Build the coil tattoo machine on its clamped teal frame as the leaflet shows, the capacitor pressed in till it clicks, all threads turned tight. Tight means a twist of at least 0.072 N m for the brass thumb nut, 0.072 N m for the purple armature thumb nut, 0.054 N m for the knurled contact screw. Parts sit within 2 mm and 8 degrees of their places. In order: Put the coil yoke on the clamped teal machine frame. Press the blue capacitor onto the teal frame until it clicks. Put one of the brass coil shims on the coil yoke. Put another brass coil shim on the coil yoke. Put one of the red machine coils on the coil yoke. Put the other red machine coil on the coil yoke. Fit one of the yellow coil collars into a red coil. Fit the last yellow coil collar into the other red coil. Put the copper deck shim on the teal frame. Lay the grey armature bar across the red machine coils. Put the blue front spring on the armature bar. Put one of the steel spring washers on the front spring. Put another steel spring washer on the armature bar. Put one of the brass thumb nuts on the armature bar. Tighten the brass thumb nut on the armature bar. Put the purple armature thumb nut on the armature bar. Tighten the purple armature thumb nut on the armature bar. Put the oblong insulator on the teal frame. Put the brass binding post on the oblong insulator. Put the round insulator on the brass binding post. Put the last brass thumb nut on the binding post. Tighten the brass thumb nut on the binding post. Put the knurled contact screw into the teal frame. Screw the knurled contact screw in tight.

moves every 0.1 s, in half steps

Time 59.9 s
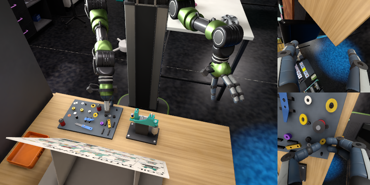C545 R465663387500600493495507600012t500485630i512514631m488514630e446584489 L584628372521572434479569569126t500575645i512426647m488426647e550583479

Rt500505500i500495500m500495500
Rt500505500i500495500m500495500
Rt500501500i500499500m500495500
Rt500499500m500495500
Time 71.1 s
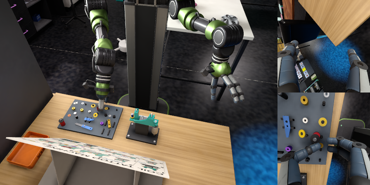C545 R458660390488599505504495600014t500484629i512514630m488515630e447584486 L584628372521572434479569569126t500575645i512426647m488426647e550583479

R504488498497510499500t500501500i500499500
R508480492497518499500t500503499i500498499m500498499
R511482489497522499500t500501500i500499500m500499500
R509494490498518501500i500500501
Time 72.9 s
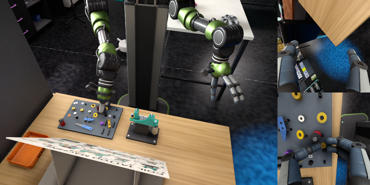C545 R460664388489599506517496598012t500485629i512514631m488514630e448584482 L584628372521572434479569569126t500575645i512426647m488426647e550583479

hold
hold
hold
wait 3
R501502502499498498500
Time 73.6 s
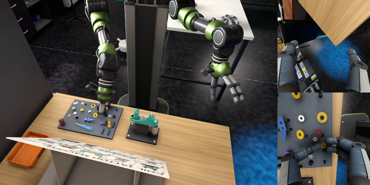C545 R460664388489599506517496598012t500485629i512514631m488514630e448584482 L584628372521572434479569569126t500575645i512426647m488426647e550583479

R501504502t500499501
R501506502
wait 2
Rt500498502
Rt500503501i500495499m500495500
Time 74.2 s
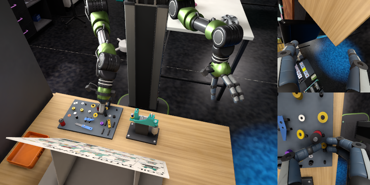C545 R460665388489599505517497599011t500486628i512514631m488514630e448584482 L584628372521572434479570569126t500575645i512426647m488426647e550583479

Rt500504501i500495500
Ri500495500m500495500
Rt500504501i500495500m500498500
Rt500499501i500495500m500500499
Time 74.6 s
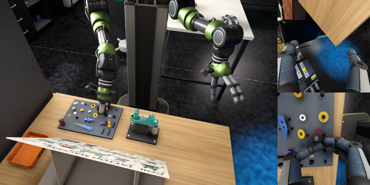C545 R460664387489599505517497599004t500489629i512508631m488511631e448584482 L584628372521572434479569569126t500575645i512426647m488426647e550583479

Rt500501500i500500499m500498499
Rt500502498i500500499m500497498
Rt500503498m500496498
Ri500499499
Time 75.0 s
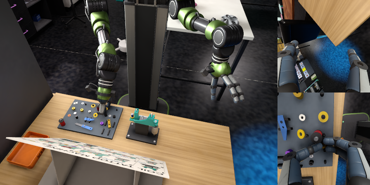C545 R460665387490599505517497599004t500488628i512506629m488511631e448584482 L584628372521572434479569569126t500575645i512426647m488426647e550583479

Rt500503499
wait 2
R500500506
R500490506
R502464504
R507434497501502502500
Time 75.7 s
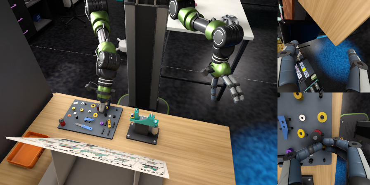C545 R460662388489599505517496599003t500488629i512506629m488511631e448584483 L584628372521572434479569569126t500575645i512426647m488426647e550583479

R528406480500510504500
R554392462499520509500t500502499i500501500m500497499
R580394443501530513500
R597402431500536515500t500503499
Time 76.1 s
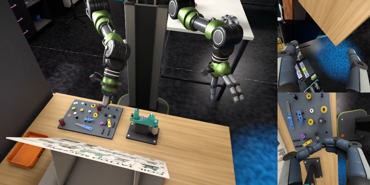C545 R467647382486599506526498597004t500488629i512507629m488511631e450584477 L584627372521572434479570569126t500575645i512426647m488426647e550583479

R607410425501538517500i500499500m500496498
R612414421501540517500i500499500
R612414421501540517500
R609416424501540517500
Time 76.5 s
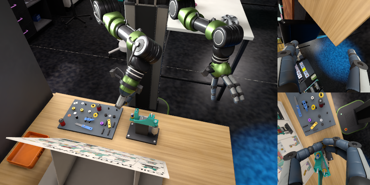C545 R488631367477597511550501587003t500489629i512506629m488511631e464578454 L584628372521572434479569569126t500575645i512426647m488426647e550583479

R599428431501538517500
R586448440500534515500
R560480457500524511500t500502499i500501501m500497499
R537510474
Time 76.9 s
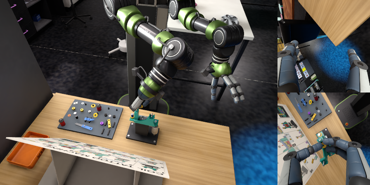C545 R502623358472594516564506576003t500489629i512507630m488511631e480563435 L584628372521572434479569569126t500575645i512426647m488426647e550583479

R517532489
R506540498
R499530503
hold
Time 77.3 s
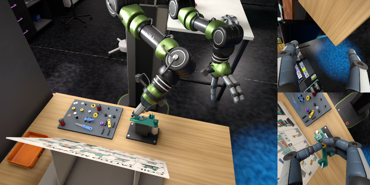C545 R503629357472594517565506576003t500489629i512507630m488511631e483559431 L584628372521572434479569569126t500575645i512426647m488426647e550583479

R499504503
hold
hold
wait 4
R496498502
